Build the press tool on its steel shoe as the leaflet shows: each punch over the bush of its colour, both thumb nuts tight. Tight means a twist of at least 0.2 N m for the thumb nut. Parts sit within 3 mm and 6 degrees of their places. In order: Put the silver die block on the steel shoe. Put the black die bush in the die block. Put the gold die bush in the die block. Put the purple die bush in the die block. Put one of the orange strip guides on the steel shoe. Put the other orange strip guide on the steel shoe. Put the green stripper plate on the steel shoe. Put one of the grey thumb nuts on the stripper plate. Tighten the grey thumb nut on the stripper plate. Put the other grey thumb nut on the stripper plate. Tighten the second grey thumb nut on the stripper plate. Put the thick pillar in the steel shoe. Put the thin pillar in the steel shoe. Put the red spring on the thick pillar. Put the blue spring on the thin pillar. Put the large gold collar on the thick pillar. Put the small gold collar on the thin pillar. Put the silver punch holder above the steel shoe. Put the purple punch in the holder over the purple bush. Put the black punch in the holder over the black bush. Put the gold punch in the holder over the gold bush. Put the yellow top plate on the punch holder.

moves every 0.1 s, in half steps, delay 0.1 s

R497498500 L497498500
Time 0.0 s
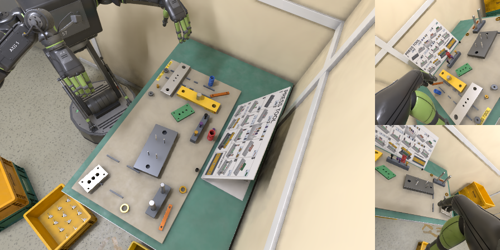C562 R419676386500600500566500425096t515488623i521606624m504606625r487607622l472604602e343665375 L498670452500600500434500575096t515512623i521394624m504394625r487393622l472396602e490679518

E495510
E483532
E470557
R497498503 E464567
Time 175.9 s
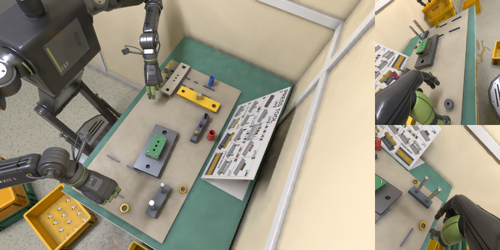C562 R453699294500600500593500464011t515528625i515566625m506543574r490540566l478539559e355655286 L474729419500600500482500598070t514496625i523410626m506411625r490460566l479461559e470673518

L495520509
L497506504500502500500
hold
hold
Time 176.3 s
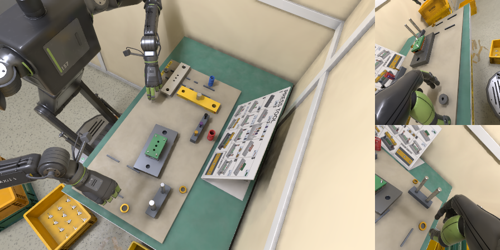C562 R453699294500600500593500464011t515528625i515566625m506543574r490540566l478539559e356655286 L473733420500600500485500599070t514496625i523410626m506411625r490460566l479461559e468673519

hold
hold
L499498498
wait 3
Lt501490500i500511500m500512500
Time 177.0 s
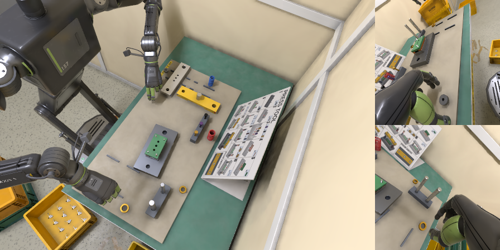C562 R453699294500600500593500464011t515528625i515566625m506543574r490540566l478539559e356655286 L473733420500600500485500599070t514496625i523410626m506411625r490460566l479461559e469673519

L499500503
L499502503t500490500i500511500m500512500
L498506501t500491500
L498506501t500492500i500505500m500505500
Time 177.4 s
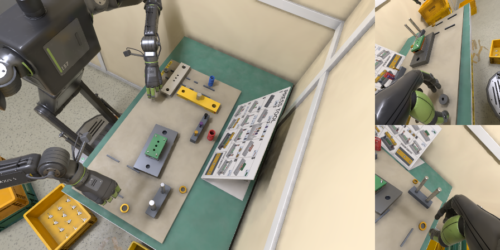C562 R453699294500600500593500464011t515528625i515566625m506543574r490540566l478539559e356655286 L473733420500600500485500599047t515486625i523423626m506424625r490460566l479461559e469673519

L496506502t500497500i500504500
L496506502i500502500
L496506502t500494499i500504499m500504499r500500499l500500499
L497506504t500498500i500501500m500500499r500499500l500501500
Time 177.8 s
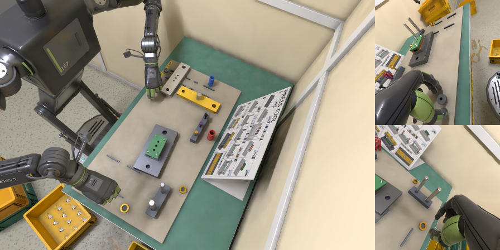C562 R453699294500600500593500464011t515528625i515566625m506543574r490540566l478539559e355655286 L473735420500600500485500599038t515480625i523427626m506428625r490460566l479461559e468674519

L499506503m500499500
L499504503499500498500r500500501l500500501
L498502501t500501500
hold
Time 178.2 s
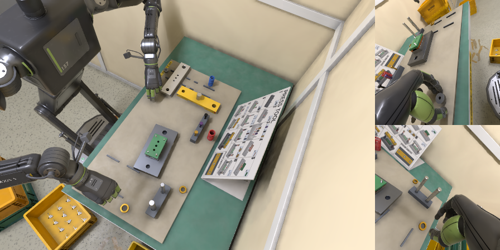C562 R453699294500600500593500464011t515528625i515566625m506543574r490540566l478539559e355655286 L473737420500600500485500599035t515478625i523428626m506428625r490460566l479461560e468674519

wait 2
L498500501t500494500i500506500m500505500
hold
Lt500494500i500506500m500505500
Lt500495500i500506500m500505500
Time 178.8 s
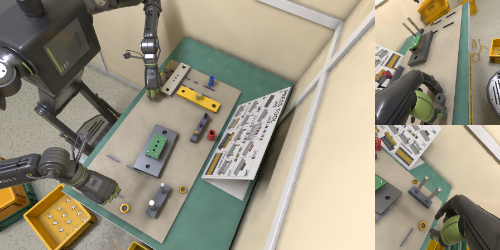C562 R453699294500600500593500464011t515528625i515566625m506543574r490540566l478539559e356655286 L473737420500600500485500599028t515475625i523432626m506431625r490460566l479461560e468674519

Lt500495500i500506500m500505500
Lt500495500i500502500m500505500
Lt500496499i500503499m500501499
Lt501490497i499506498m500504498r500500498l500500498
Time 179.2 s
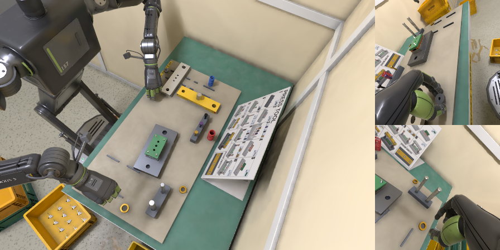C562 R453699294500600500593500464011t515528625i515566625m506543574r490540566l478539559e356655286 L473737420500600500485501599020t515471625i524436626m506436626r490460566l479461560e468674519

Lt501484495i499509497m500506497r500500497
Lr500500497l501500497
Lt502485495i499509497m499508497r500500497
Lr500500497l501499497
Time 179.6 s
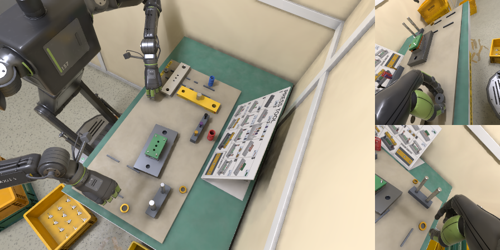C562 R453699294500600500593500464011t515528625i515566625m506543574r490540566l478539559e356655286 L473737420500600500485500599018t514470624i524437626m507436625r490460564l479461557e468674519

L498496501r500500497
L498484501
L499468503500498500500m500506498r500499497l500500498
L498454501500496500500
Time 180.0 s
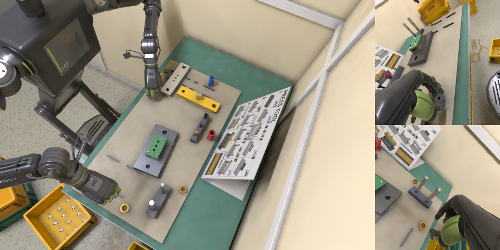C562 R453699294500600500593500464011t515528625i515566625m506543574r490540566l478539559e356655286 L473736420500600500485500599017t515470624i525438625m506437625r490460560l479460555e468674519

L497446495500492500500
L501444479500486500500r500499498l500499498
L504448462500482500500
L507452447500480500500
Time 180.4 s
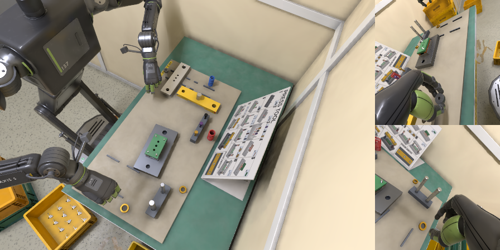C562 R453699294500600500593500464011t515528625i515566625m506543574r490540566l478539559e356655286 L473725418500600500478501598017t515469624i525438625m506437625r490459558l479460552e470672518

L508456440500478500500t503485496r499499499l500499499
L508468440500478500500
L507480441500478500500e538536414
L507488441500476500500e531532413
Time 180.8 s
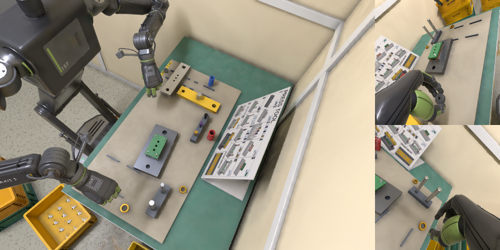C562 R453699294500600500593500464011t515528625i515566625m506543574r490540566l478539559e356655286 L475716406500600500463500593017t515470624i525438625m506437625r490458556l478458551e478682503

L507494443502472499500
L510494444500472500500t502484495i498510497m500507497r500499499
L511494441499472498500t502483495
L513496440499472498500
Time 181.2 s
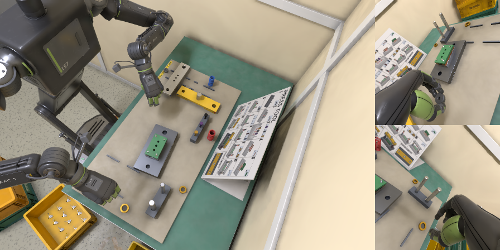C562 R453699294500600500593500464011t515528625i515566625m506543574r490540566l478539559e355655286 L477715392499600500445500584017t515470624i525438625m506437625r490457556l478458551e484689484

L513496440500472500500t502482495i497511497
L513496440500472500500
L513496440499474498500
L515496439499474498500
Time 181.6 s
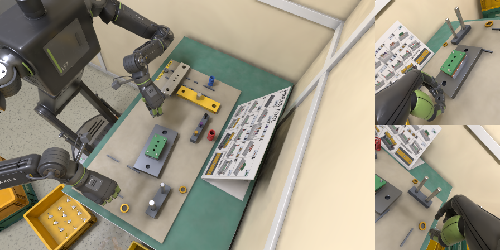C562 R453699294500600500593500464011t515528625i515566625m506543574r490540566l478539559e355655286 L480714378499600500428499570017t515470625i524438626m506437625r490457556l478458551e485692464

L516494438499472498500
L515496439499472498500e497484421
L510498439500472500500e504470427
L511498441500472500500e497472426
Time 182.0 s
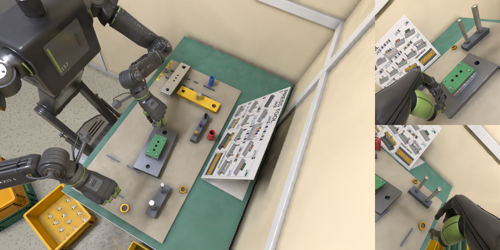C562 R453699294500600500593500464011t515528625i515566625m506543574r490540566l478539559e355655286 L484714364500600500415500553017t515469625i523437626m506437625r490457556l478458551e484691447

L510498439499472498500e483482426
L508498440499472498500
L507498441499472498500
L503506443498472501500e476472429
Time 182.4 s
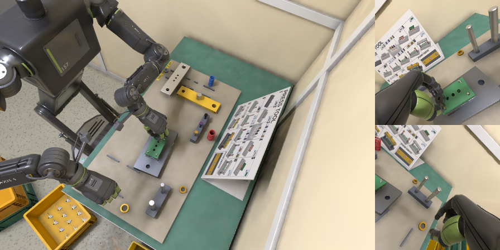C562 R453699294500600500593500464011t515528625i515566625m506543574r490540566l478539559e355655286 L486714350500600501406500534017t515469625i523437626m506437625r490457556l478458551e481687431

L500512446498474501500e482458435
L501512457499478498500e482460446
L500508469499484498500e484468459
L499502485e491482478
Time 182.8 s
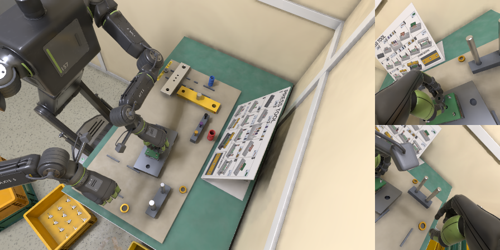C562 R453699294500600500593500464011t515528625i515566625m506543574r490540566l478539559e355655286 L487717338500600501401500515017t515469625i523438626m506437625r490457556l478458551e476679417

Le498494492
hold
hold
hold
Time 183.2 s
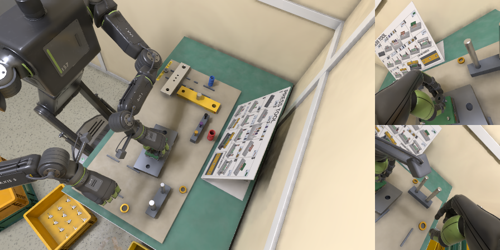C562 R453700294500600500593500464011t515528625i515566625m506543574r490540566l478539559e356655286 L487718336500600500401500511017t515469625i523438626m506437625r490457556l478458551e475677414

L499498503500498500500
hold
hold
hold
